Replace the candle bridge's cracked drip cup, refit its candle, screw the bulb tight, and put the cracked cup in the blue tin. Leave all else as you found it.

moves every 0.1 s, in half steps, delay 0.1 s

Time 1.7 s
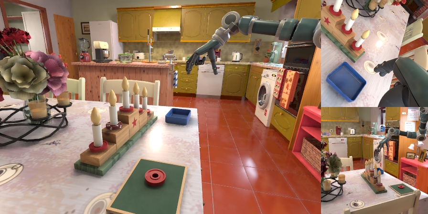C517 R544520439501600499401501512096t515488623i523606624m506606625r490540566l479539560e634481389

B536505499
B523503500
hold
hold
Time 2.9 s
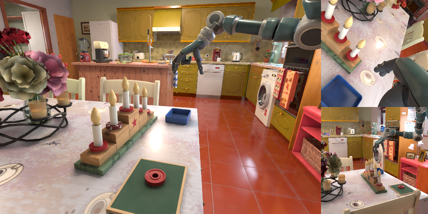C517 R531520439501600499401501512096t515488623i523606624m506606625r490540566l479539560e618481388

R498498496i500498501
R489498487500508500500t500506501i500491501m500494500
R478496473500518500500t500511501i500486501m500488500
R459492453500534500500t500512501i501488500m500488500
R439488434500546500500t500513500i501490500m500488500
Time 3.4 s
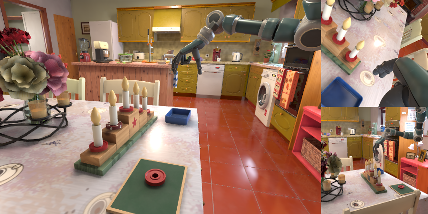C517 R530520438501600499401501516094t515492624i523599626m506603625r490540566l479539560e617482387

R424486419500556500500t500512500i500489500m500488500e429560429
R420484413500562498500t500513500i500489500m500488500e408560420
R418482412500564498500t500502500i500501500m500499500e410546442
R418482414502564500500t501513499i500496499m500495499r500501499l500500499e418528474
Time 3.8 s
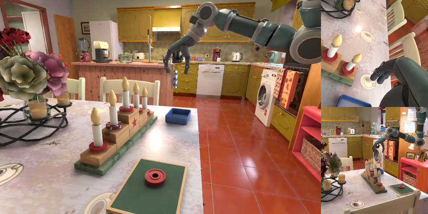C517 R515517422501600499415501552058t515510624i524581626m506584625r490540566l479539560e604493373

R420484415502564500500t500501500i500497500m500497500r500501500e414520496
R420482413500566500500t500503500m500495500e398514503
R419482412500566500500t500508500i500496500m500496500r499500500e384508504
R419484412500564500500t501524495i499489498m500490497r500500497l501501498e371502485
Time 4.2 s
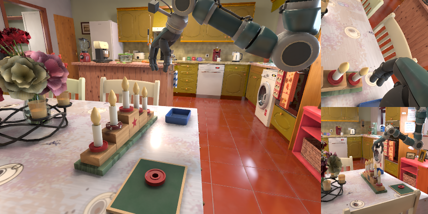C517 R498514404501600499446501584049t515515624i524578626m506580625r490541566l478539559e586498370

R420484413500564500500t500499500i500501500m500499500r500499500l501500501e362498450
R419484412500564500500i500504501r500500501e360488422
R419482410500564500500t499486502e364474399
R424484413500562498500e377458376
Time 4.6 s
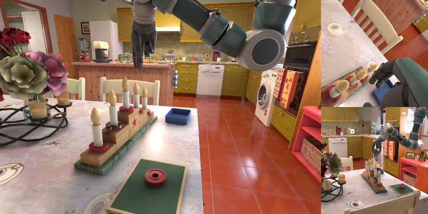C517 R481511387500600499489501599040t515521624i524576625m506576625r490540566l479539559e559498361

R438496424500552498500e404454387
R454516443500538500500e436460422
R476544470500522500500e474484478
R491562489e499502516
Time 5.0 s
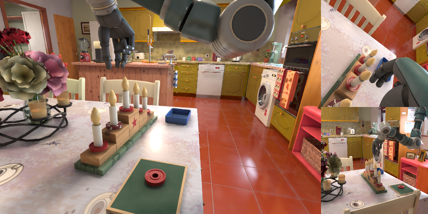C517 R467510372501600500526500597047t515516624i524578626m506578625r490540566l479539560e538489340

R502554500e510510529
R504532500e508508524
R502512498
hold
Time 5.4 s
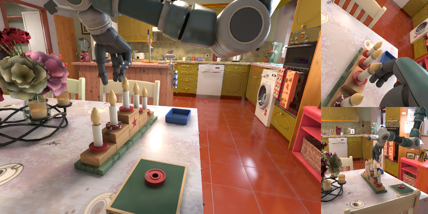C517 R466520371501600499530500595047t515516624i524578626m506578625r490540566l479539560e539490344

hold
hold
hold
hold
R504498496
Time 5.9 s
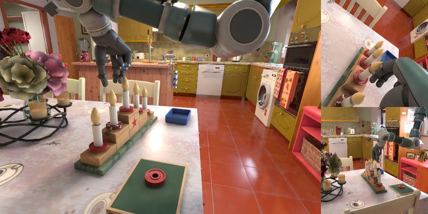C517 R466521371501600499530500596047t515516624i524578626m506578625r490540566l479539560e539490344

hold
hold
R502498498
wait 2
R500506500t500506500i500494499m500495500
R498518502e499500516
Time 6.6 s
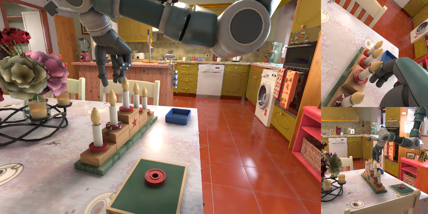C517 R466521371501600499529500596047t515516624i524578626m506578625r490540566l479539560e539491344

R498532502t500506500i500494500m500495500e502502528
R498540502t500504500i500496500m500495500e502504532
R500544500t500504500i500496500m500495500e502504530
R502542498t500504500i500495500m500495500e502504528
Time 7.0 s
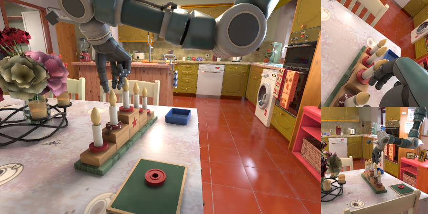C517 R465527372501600499529500596034t515522624i523571625m506571625r490540566l479539560e540491348

R502534498t500504500i500495500m500495500e502502522
R502526498t500504500i500495500m500495500e501500516
R502512498t500505500i500495500m500495500e501498510
Rt500505500i500495500m500495500
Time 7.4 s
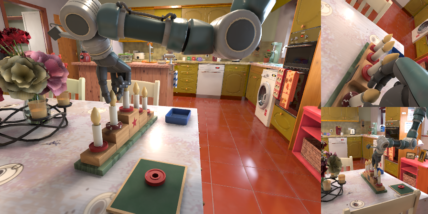C517 R465534372501600499530500596024t515526625i524565625m506566625r490540566l479539560e540492353

Rt500501500i500499500m501500500
Rt501512496i499495498m500495498r500500498l500500498
Rt502524491i498489496m499490495r500500497l500500497
Rt503531487i498485494m499486493r500500497
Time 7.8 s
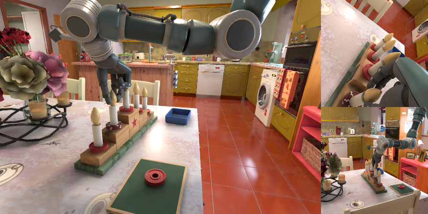C517 R465535372501600499529500596018t515529624i524563625m506562625r490540565l479539559e540491353

R502498498500498502500r500500497l501500497
R502498498500486502500i497484494m500486493r500500497
R502498500500472500500m500486494r500500497l501501498
R502498500500458500500r500500497l500500498
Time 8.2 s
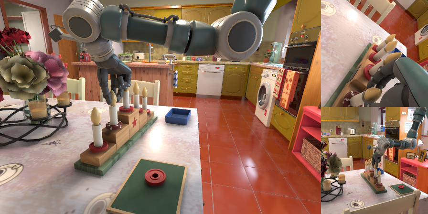C517 R465535372501600499523501597016t516531624i524562625m506561624r490540561l479539555e541492354

R500498500500450500500
R500498498500452502500t500530488r500501497l500500498
R500498498500460502500
R500498496500476502500t495530488m499490495l500501498
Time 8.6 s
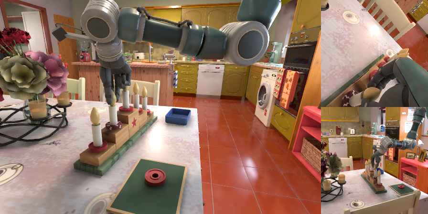C517 R466535372501600499492501600015t522531624i523563625m506559624r490541558l479540553e548495359

hold
Rt491529488m500492496r500501499l500501499
hold
R500498498500496500500
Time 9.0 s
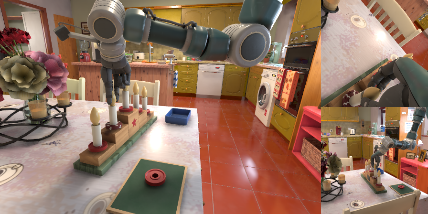C517 R466535372501600499485501599015t523531624i522563625m506559624r490541557l478541551e551495361

R500498498500484500500t490529488r499501499l500501499
R498498498500472500500
R498496498500456502500t489529488e524500552
R500496498500448502500
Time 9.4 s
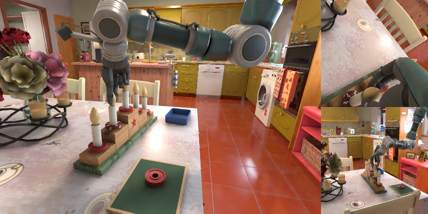C517 R465535372501600499473501596016t520531624i523563625m506560624r490542556l478542551e552496364

R502498500500450500500t493529488i499483494m499488495r500501500e528494562
R504498500500462500500t499528488i499485494m499485493
R504498500500478500500t503528489i498487495
R504496500
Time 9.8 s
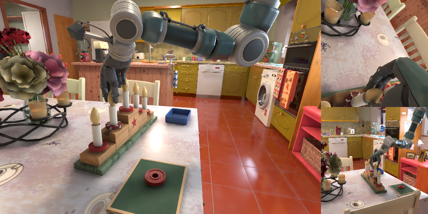C517 R465535371501600499444501583015t508531624i525560625m506563625r490543556l478542550e558495375

Rt506528489i497489496m499484493
hold
Rt505522492i498491497m499488495
R504498500t501508498i499497499m500496498
R504498500500502500500t499500500i500501500m500501500
R504498500500504500500t499499500m500501500
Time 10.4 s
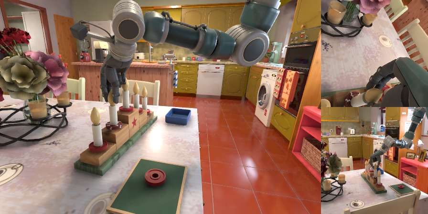C517 R465535371501600499443501582017t509530624i525561625m507564625r490543556l478542550e559495376

R504498500500506500500t499499500i500501500m500501500
R504500500500520500500t500498500i500502500m500502500
R504500498500540500500t501494500i500505500m500505500r500499501l500499501e471498480
R502500496500558498500t504494500i499508500m500505500r500500503l501497503e454494471
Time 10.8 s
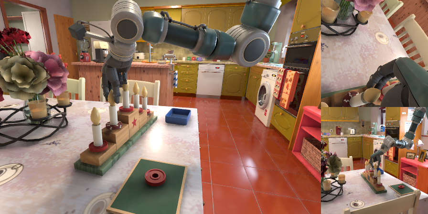C517 R466535372500600499451501587022t508528624i525564625m507566625r490543556l478542550e558495374

R502500496502570498500t505496500i499508500r500498506l500499504
R502500496500578498500t504499500i499503500r500499503l501499503
R502498496500578500500t503500500r500497504l501500505
R502498498502566500500m499500500r500498504e449484456
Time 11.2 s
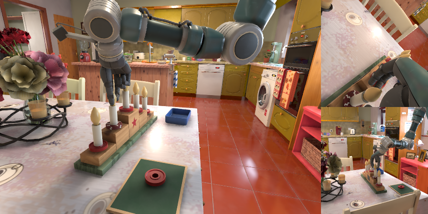C517 R465535372501600499492501600033t513523624i524572625m507570625r490541561l478540554e548494365

R504500498502550498500l500500504
R504500500500528498500r500500502
R502498498500512500500r500501501
R502498498r500501501
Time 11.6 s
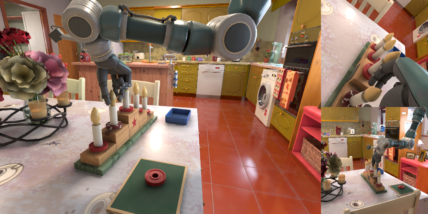C517 R466535372501600499529501596033t515523624i524571625m506571625r490539565l478539559e540491358

hold
R502498498500498500500t500502500i500498500m500497500
Rt500504500i500496500m500495500
R500500500500498500500i500496500m500495500
R500500500500498500500t500504500i500496500m500495500
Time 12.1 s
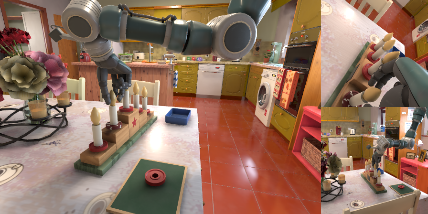C517 R465535372501600499530500596028t515525624i524569625m506568626r490540566l478539559e540491357

R500498498500496500500t500503500i500496500m500495500
R502498498t500503500i500496500m500495500
R502498500500494500500t500504500i500495500m500499499
R502498500500474500500t501502500i500499500m500498499
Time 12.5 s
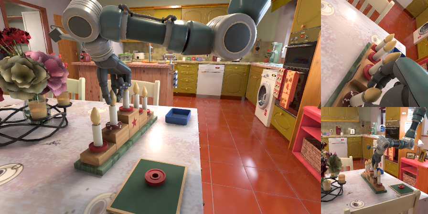C517 R465535372501600499528500596020t515528624i524564625m506563626r490540566l478539559e540491358

R502498498500448502500t501509498i499497499m500495498r500500499l501500499
R502498500500420502500t501512496i499496498m500493497r500500497l501500497
R500498500500402502500m500494498e566510586
R500498500500392502500t500513497i499494499m500493498r500500497l501500497
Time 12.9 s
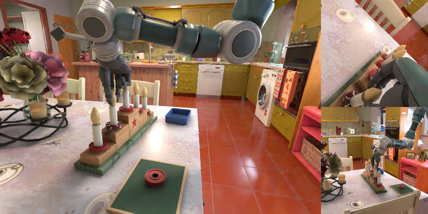C517 R465535372501600499495501600018t516529624i524563625m506561625r490540564l479539558e548494364

R500498500500390502500t500515496i499493499m500493498r500500497
R500496498500390502500t500517495i499493498m500492497l500500498e554474612
R500498498500392502500t500518495r500500497l500500498
R500498498500392502500l500500498
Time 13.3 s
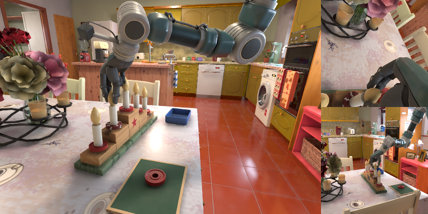C517 R465535372501600500427501569017t516529624i524562625m506561625r490540561l479539555e561492385

R500496496500390502500r500501497l500501498
R500498496498390500500
R500498496498392500500
R502498496498400500500t500517495r500501499l500501499
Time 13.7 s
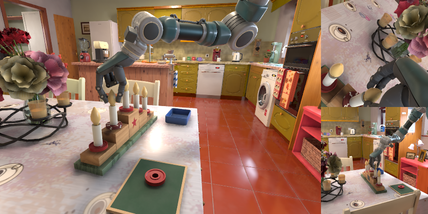C517 R465535372501600501400501508017t516530624i524562625m506561626r490540558l479540553e564480407

R502498496498408502500e452424556
R502498496498412502500t500514496i499494498m500492497l500501499e441426540
R502498498498414500500t500512497i499496499m500494498r499501499
R500498498498412500500
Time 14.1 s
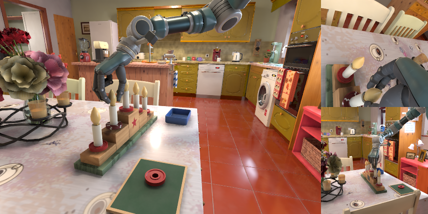C517 R465535372501600500418501443017t515529624i524562625m506561625r490541557l478541552e555464419

R502498496498404500500t499513496i499494498r500501499
R502498496498394500500t499515496i499493498m500493497
R502500496500390500500t499516495m500492497e410498446
R502500494500390500500t500517495i498492498m500491497
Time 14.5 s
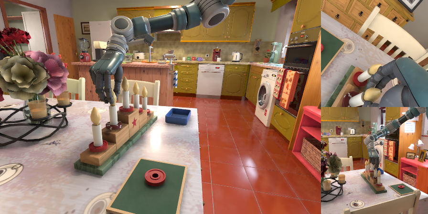C517 R465535372501600500478500402017t515529624i524562625m506561626r490542556l478542551e542463414

R502498494500390500500
R502500494500390500500t499517495
R504500496500390500500
R504500496502392500500
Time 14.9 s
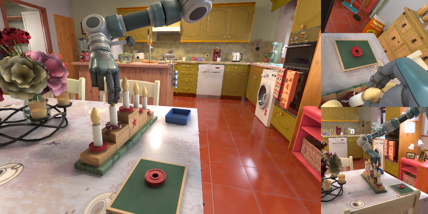C517 R465535372500600499552499414017t516530624i524563626m507561626r490543556l478542551e524460402

R504500494502406500500
R504500494502426500500e459484457
R502500496502456500500
R502500496
